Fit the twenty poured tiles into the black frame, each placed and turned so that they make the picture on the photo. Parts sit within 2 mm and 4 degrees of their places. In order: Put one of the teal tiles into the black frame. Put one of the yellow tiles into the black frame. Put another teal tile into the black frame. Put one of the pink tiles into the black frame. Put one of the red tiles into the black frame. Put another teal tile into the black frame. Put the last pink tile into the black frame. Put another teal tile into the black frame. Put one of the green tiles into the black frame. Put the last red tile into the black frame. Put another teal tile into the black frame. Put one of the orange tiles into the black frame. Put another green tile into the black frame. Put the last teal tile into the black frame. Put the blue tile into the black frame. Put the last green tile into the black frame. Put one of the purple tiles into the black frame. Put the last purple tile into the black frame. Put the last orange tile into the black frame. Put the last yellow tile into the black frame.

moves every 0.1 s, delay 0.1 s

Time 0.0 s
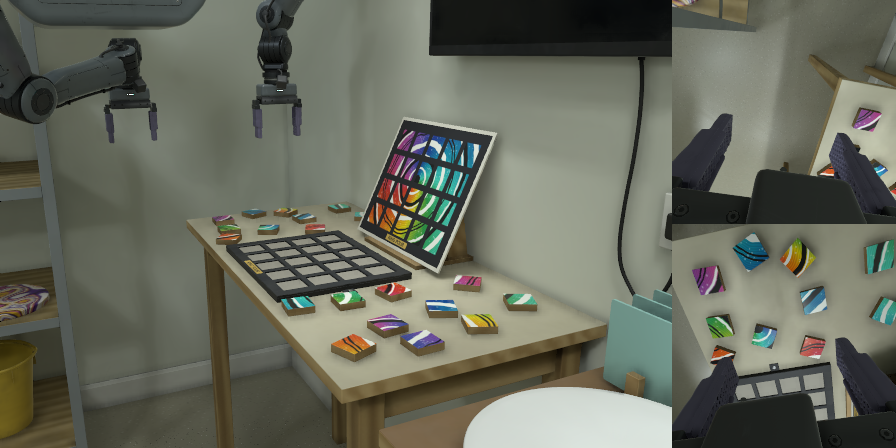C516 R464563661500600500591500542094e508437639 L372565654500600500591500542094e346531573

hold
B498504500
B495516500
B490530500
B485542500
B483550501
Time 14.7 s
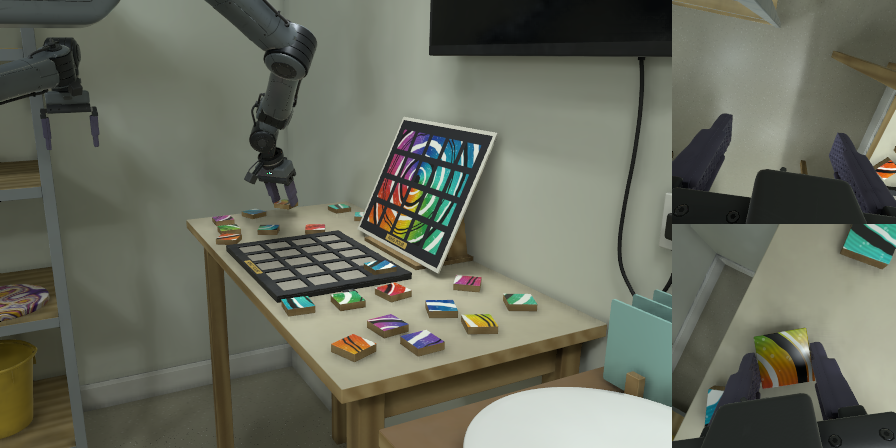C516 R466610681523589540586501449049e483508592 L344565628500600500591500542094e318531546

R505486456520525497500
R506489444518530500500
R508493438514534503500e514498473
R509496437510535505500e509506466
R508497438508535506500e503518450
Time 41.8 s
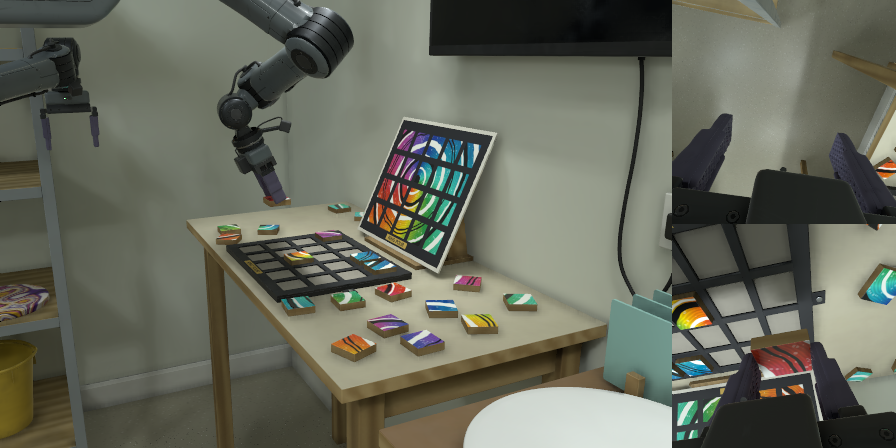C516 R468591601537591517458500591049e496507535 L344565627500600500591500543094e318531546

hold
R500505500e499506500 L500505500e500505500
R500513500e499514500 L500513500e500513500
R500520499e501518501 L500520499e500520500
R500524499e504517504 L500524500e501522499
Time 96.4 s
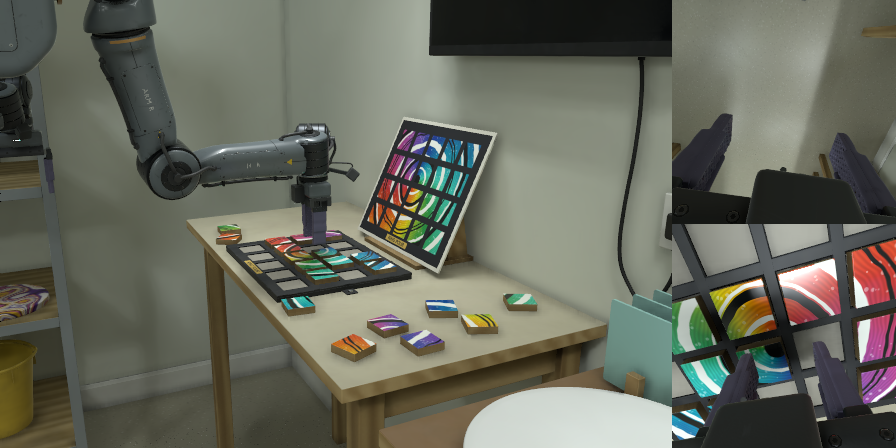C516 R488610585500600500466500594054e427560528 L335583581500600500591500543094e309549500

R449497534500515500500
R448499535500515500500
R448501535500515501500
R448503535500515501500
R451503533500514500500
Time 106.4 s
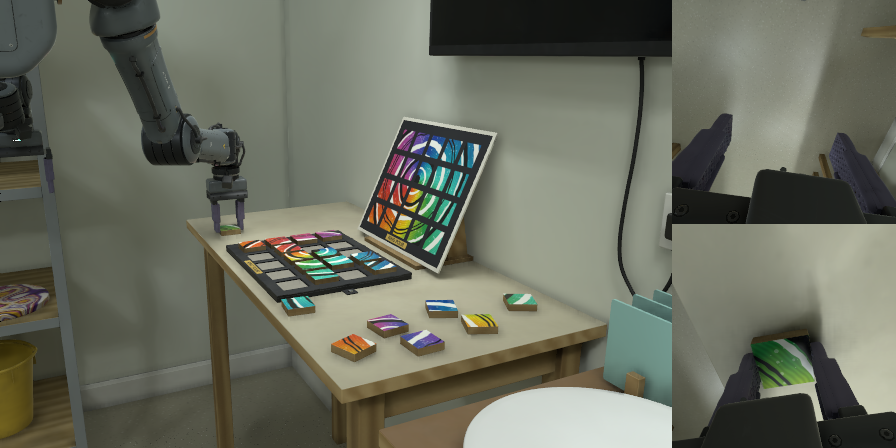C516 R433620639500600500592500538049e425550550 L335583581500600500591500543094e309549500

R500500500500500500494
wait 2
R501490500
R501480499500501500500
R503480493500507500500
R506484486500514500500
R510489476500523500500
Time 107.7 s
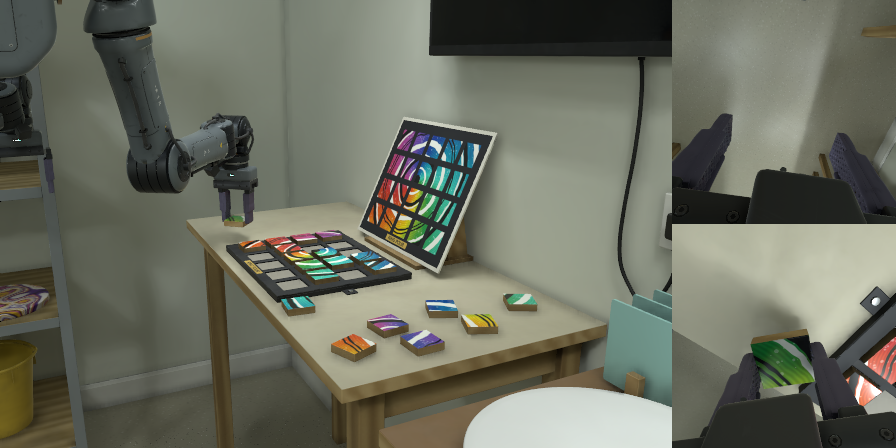C516 R443609617500600500593500463049e423559531 L335583581500600500591500543094e309549500

R519499457500543500500
R519499457500543500500
R519500456499544500500
R520501457499544500500
R520501457500543500500
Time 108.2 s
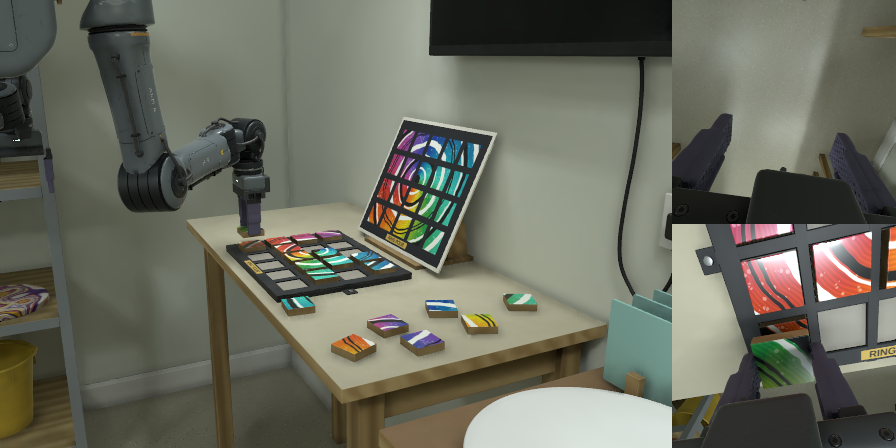C516 R456609590500600500525500403049e427563507 L335583581500600500591500543094e309549500

R519501457500543500500
R519502457499543500500
R519502457499543500500
R519502457499543500500
R519503458500543500500
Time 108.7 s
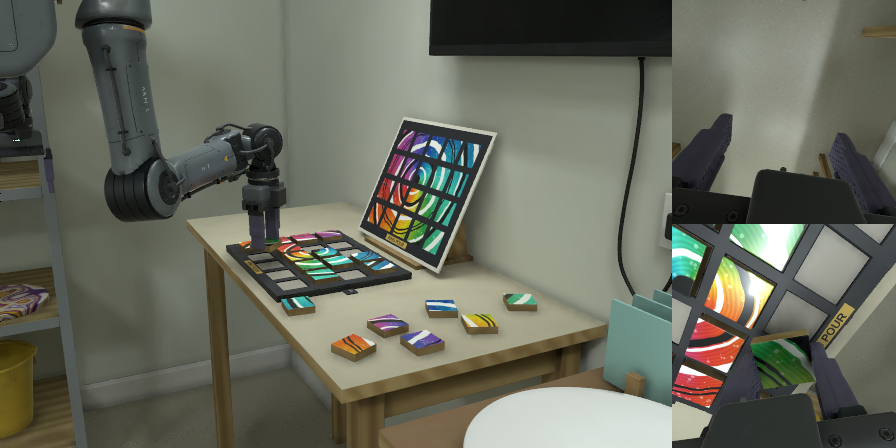C516 R466609568500600500452500412049e427562493 L335583581500600500591500543094e309549500

R517503462500538500500
R514502469499531500500
R510502479499522500500
R506501487500513500500
R502501494500506500500
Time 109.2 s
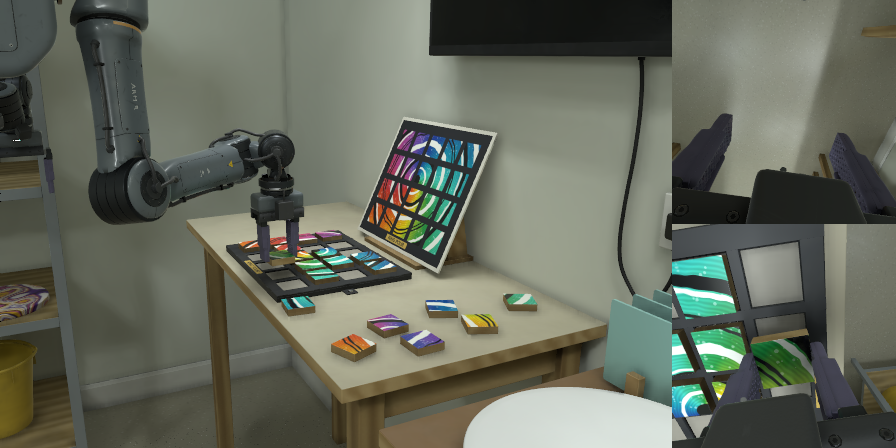C516 R474610551500600501410500457049e424561484 L335583581500600500591500543094e309549500

R501500498
R501500500
hold
R500501500
R500506501
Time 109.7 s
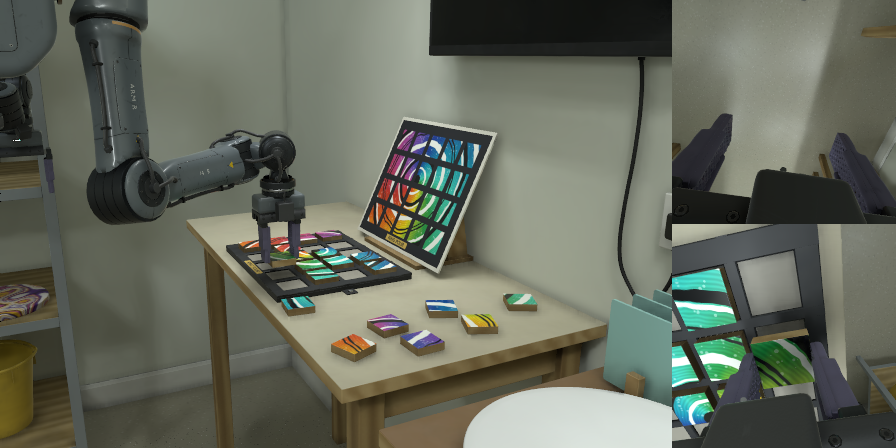C516 R474611551500600500409500458049e424561484 L335583581500600500591500543094e309549500

R500512501
R500513501
R500512500500500499500
R500509500
R500507500
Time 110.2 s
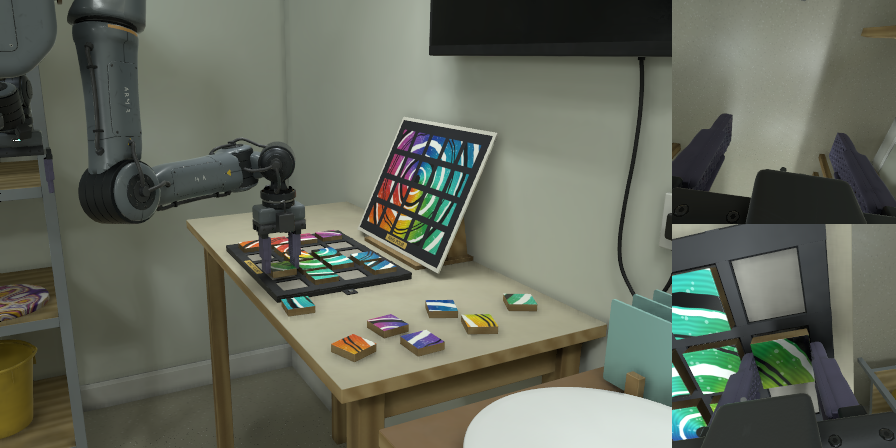C516 R474617551500600500409500458049e419562488 L335583581500600500591500543094e309549500

hold
hold
hold
R500500500
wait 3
R500500500500500500510
R500500500500500500505
hold
hold
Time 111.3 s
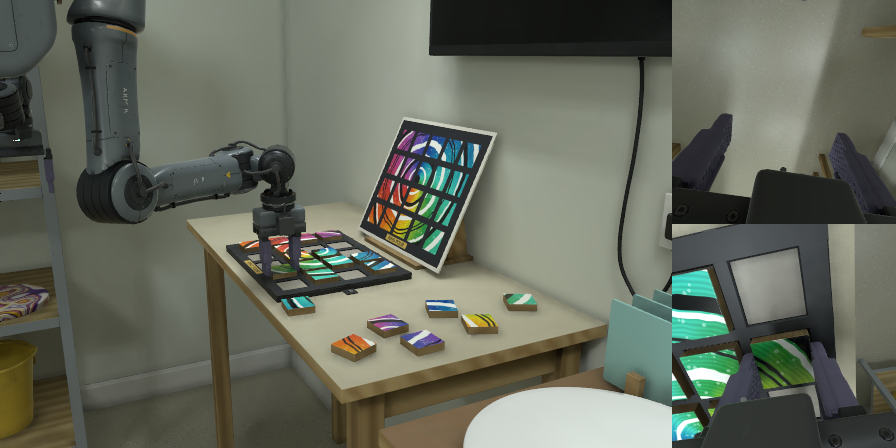C516 R474617551500600500409500458049e418562489 L335583581500600500591500543094e309549500

hold
R500492500
R500483500
R502482494498501499500
R503487486495501498508
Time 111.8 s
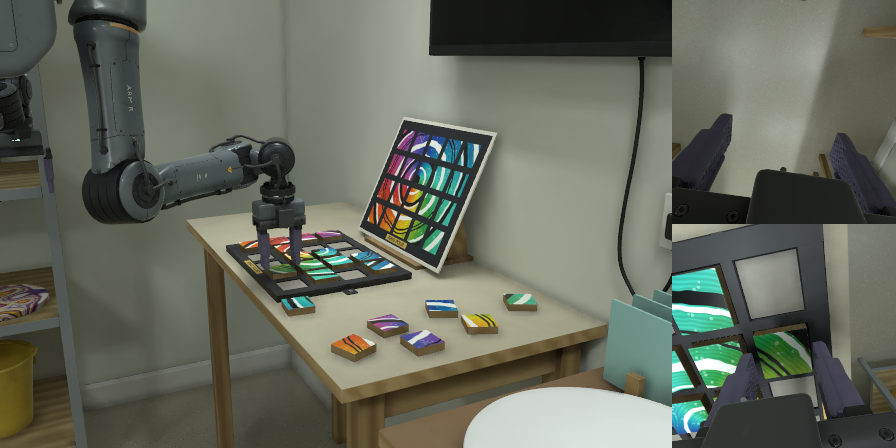C516 R474613551501600500409501458054e422561486 L335583581500600500591500543094e309549500

R506490475492501497500
R509491465489503496500
R512494457486504495500
R514497452485503494500
R513500455486503495500
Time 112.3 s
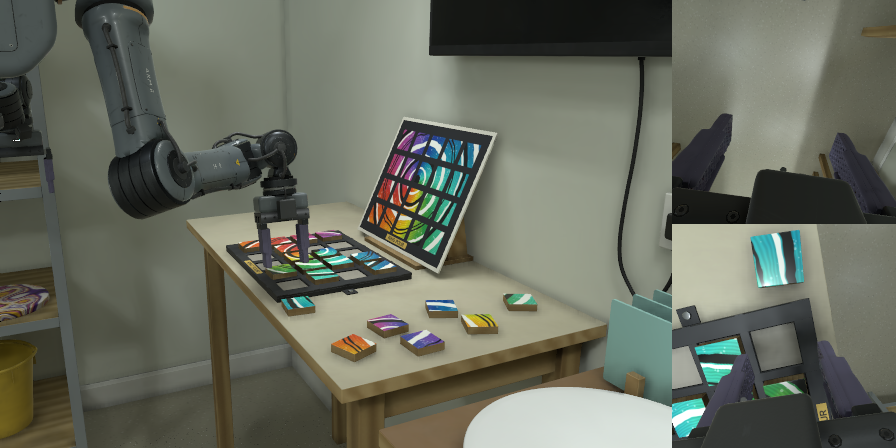C516 R479608533509597479407500462062e438553470 L335583581500600500591500543094e309549500

R510503462488503496500
R507503473491502497500
R505502483494501498500
R502501491497501499500
hold
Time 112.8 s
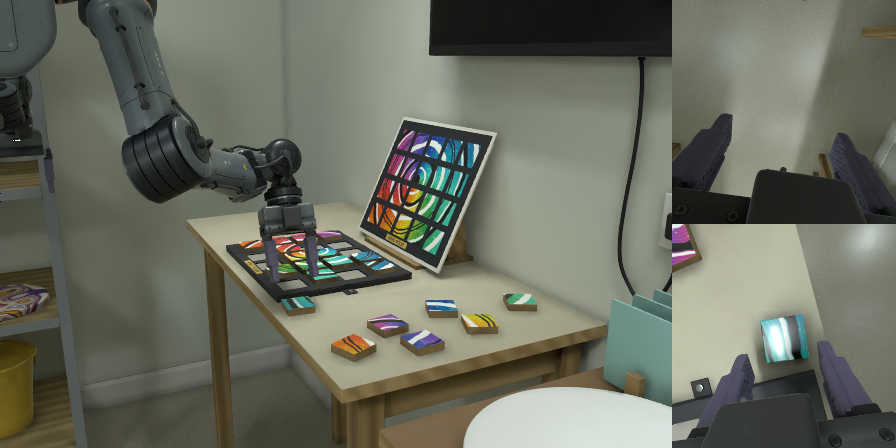C516 R484609516514591462406500466062e447544460 L335583581500600500591500543094e309549500

R500500500
hold
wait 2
R502511495
R503521490
R502521490
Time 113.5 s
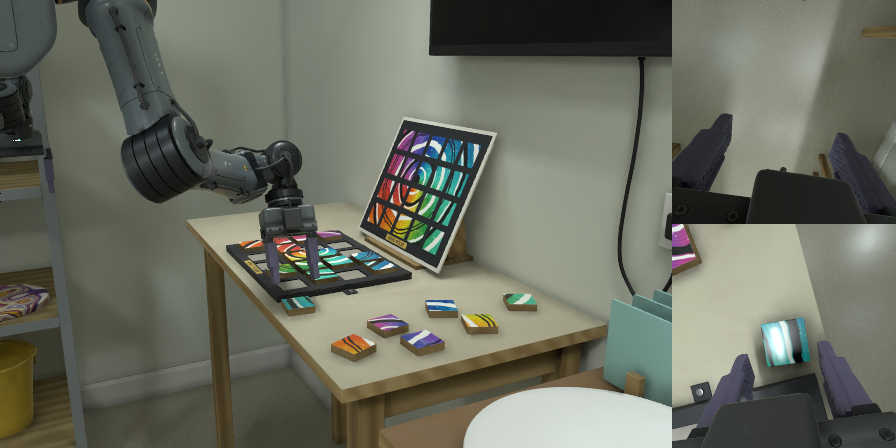C516 R485611516514591462406500466062e445545460 L335583581500600500591500543094e309549500

R502516493500500500482
R502509496
R500504498
hold
hold
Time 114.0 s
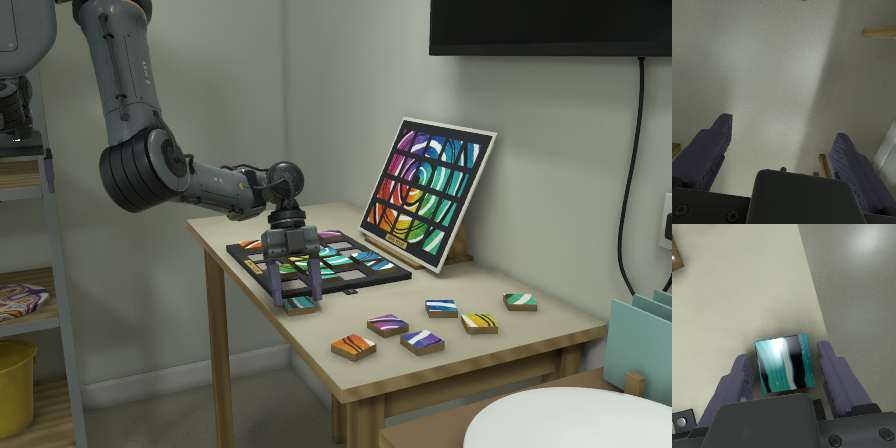C516 R486618512514591462406500466062e438549461 L335583581500600500591500543094e309549500

R501500500
hold
R500500500500500500495
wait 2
R500490500
R501480501
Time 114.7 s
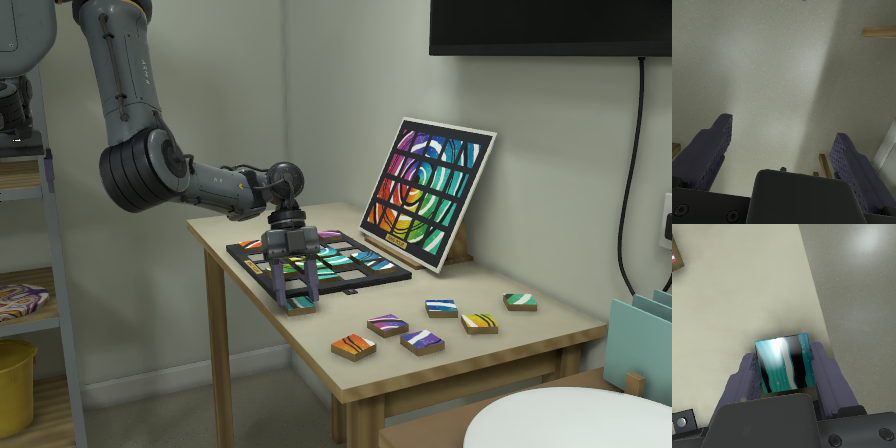C516 R485618512514591462406500466049e440548460 L335583581500600500591500543094e309549500

R509478505500495496500
R517480510500489493500
R527484518500481491500
R537488527500473490500
R542491534498466492500
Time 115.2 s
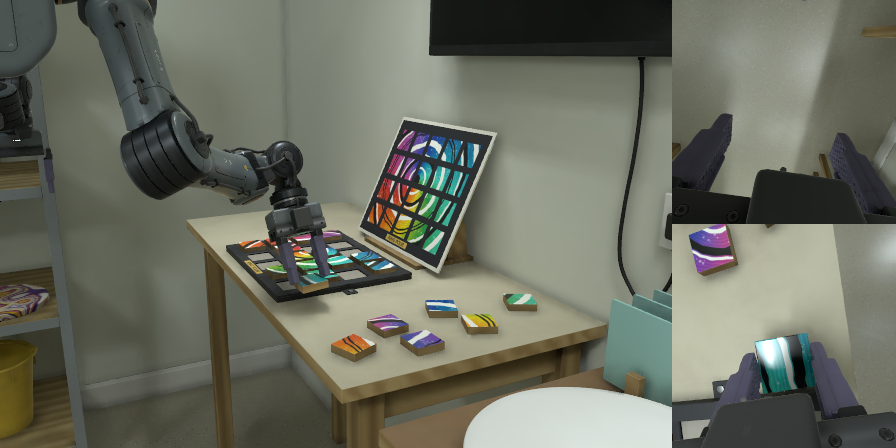C516 R493608517529589466413509451049e448542458 L335583581500600500591500543094e309549500

R543494540497460495500
R536497542496456497500
R524500540495455497500
R512502536494454498500
R502505530494455501500e457517516
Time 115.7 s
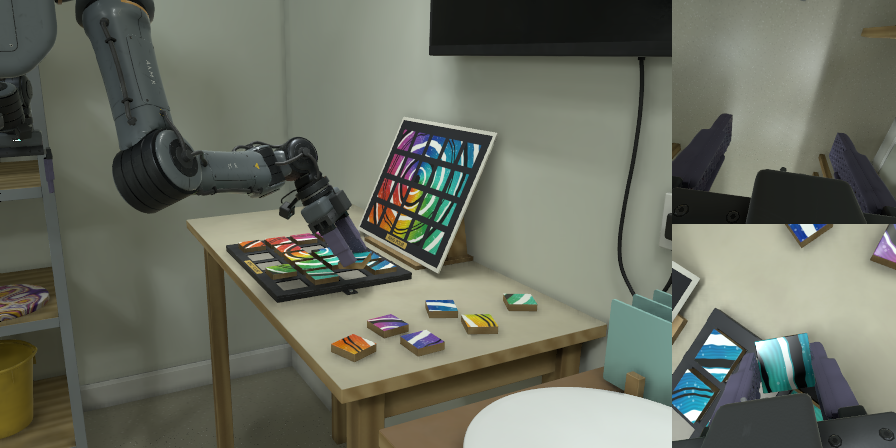C516 R513605540554584497481508402049e435553467 L335583581500600500591500543094e309549500

R494507523494461505500e460518525
R490508515494468508500e466519538
R491507509495478509500e477515539
R494505504496487507500e488510532
R498503501498494504500e495505518
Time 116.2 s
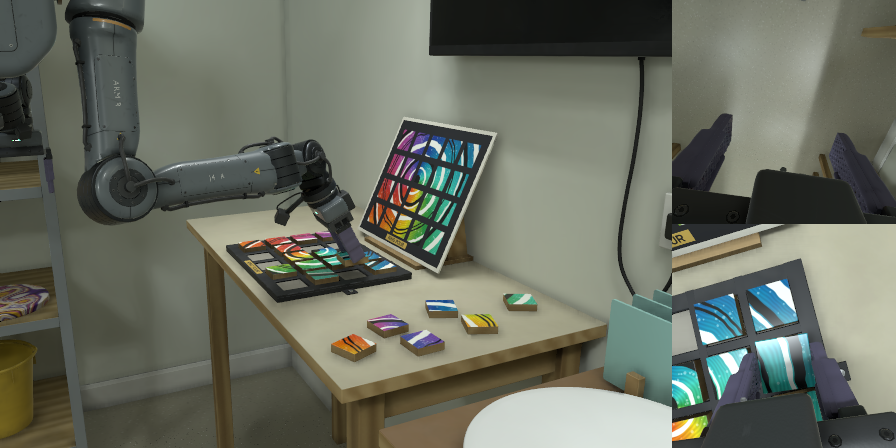C516 R511608550541590517538500407049e421560481 L335583581500600500591500543094e309549500

hold
hold
hold
R499506500
R499513499
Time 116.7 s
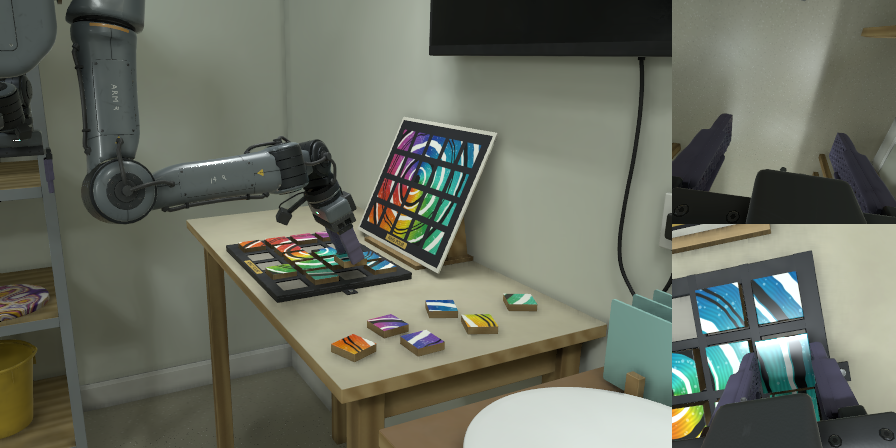C516 R510609550537591517543500410049e420561485 L335583581500600500591500543094e309549500

R499514498
R500512499
R500509501
R500506500
R500505500
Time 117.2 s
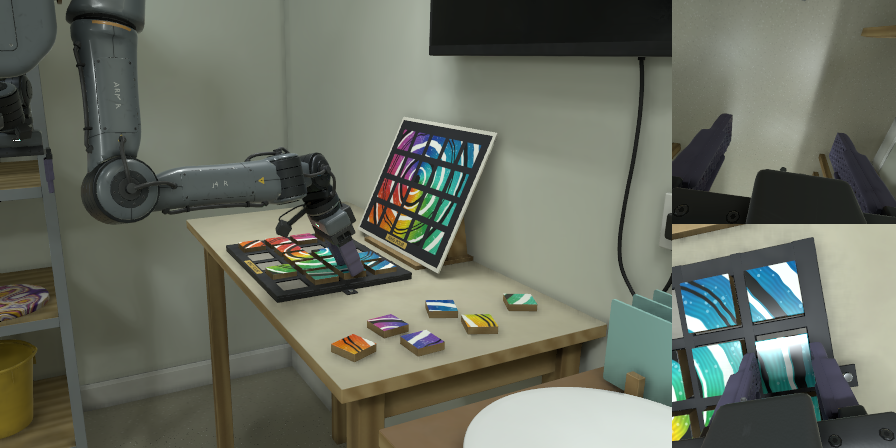C516 R510615550537591517542500409049e422560482 L335583581500600500591500543094e309549500

hold
hold
R499504499
R498504499
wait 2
R499498499
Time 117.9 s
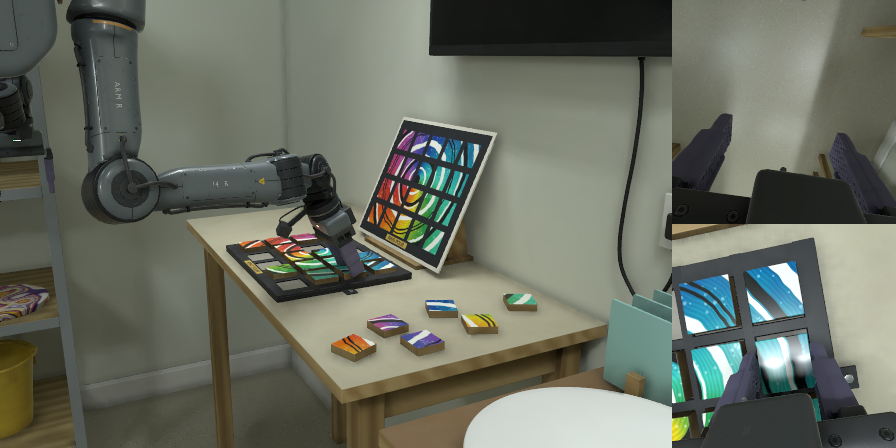C516 R510616550537591518542500409049e422560482 L335583581500600500591500543094e309549500

R499492499
R500487501
R501487501
R500491500
R500496499
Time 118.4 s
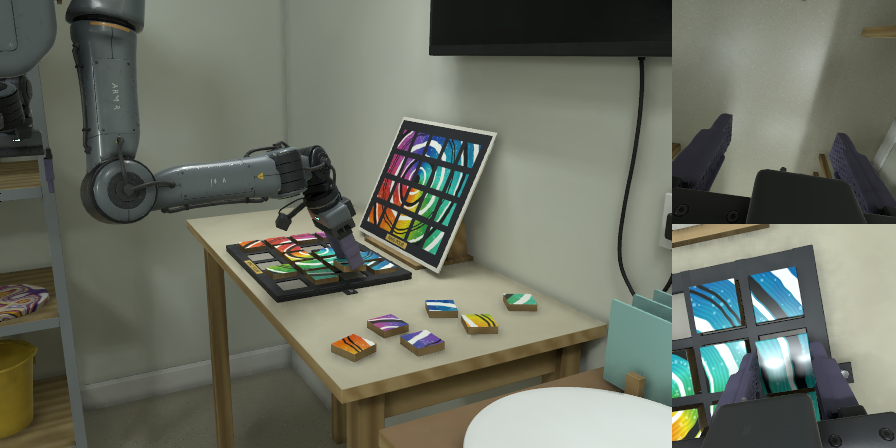C516 R510611550537591517543500409049e420561484 L335583581500600500591500543094e309549500

hold
hold
hold
hold
R500502501502500495500
R501504501504500491500
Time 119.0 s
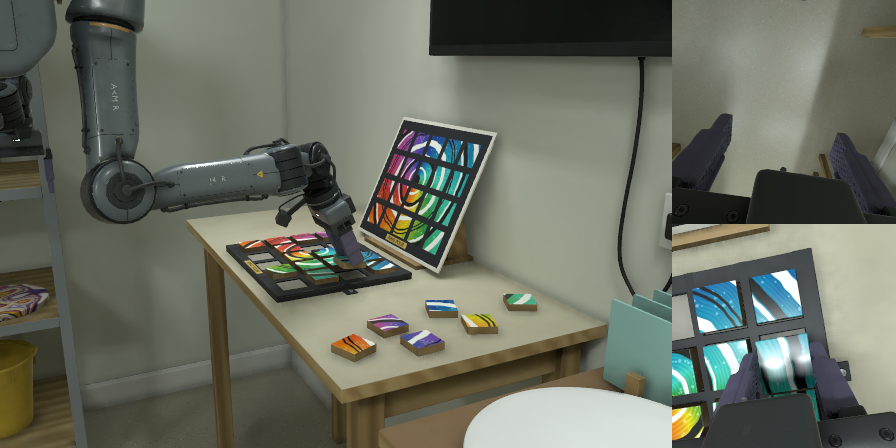C516 R510610550537591517542500409049e420561484 L335583581500600500591500543094e309549500

R500506498503500493500
R500507500502500497500
R500509501
R500510500500500499500
R500509499
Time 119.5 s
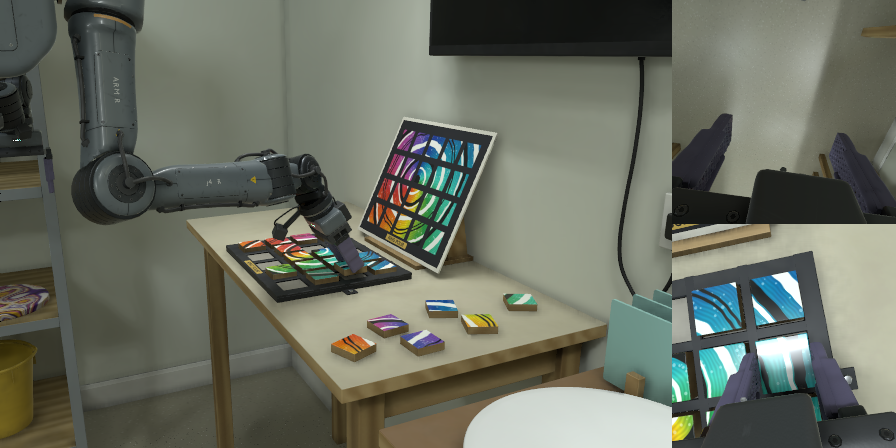C516 R510614550545587521542500409049e423557473 L335583581500600500591500543094e309549500

R500507500
R499506499
hold
hold
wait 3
R498499499
